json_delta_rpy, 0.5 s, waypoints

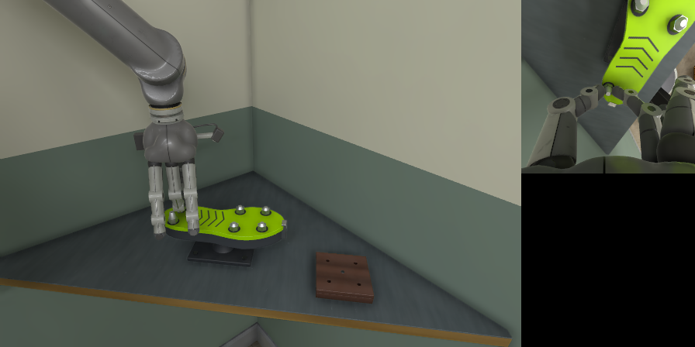R 450 279 106, 0 0 -100, -39 -92 0, 10, tips 0 -17 176, 30 115 165, 0 16 179, -30 108 169. Base. Camera 294 -288 461, 47 75 -47, 84 -54 -1

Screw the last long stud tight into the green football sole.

{"arm": {"position": {"x": -0.2, "y": 1.0, "z": 2.2}, "rotation": {"roll": 0.0, "pitch": 0.0, "yaw": -14.0}, "grip": 0.00, "thumb": {"thumb_x": 0.0, "thumb_y": 2.4, "thumb_z": -1.7}, "index": {"index_x": 0.0, "index_y": 0.4, "index_z": -0.1}, "middle": {"middle_x": 0.0, "middle_y": -6.6, "middle_z": -2.2}, "ring": {"ring_x": 0.0, "ring_y": -0.3, "ring_z": 0.2}}, "base": {"forward": 0.1, "left": 0.0, "turn_left": 0.0}}
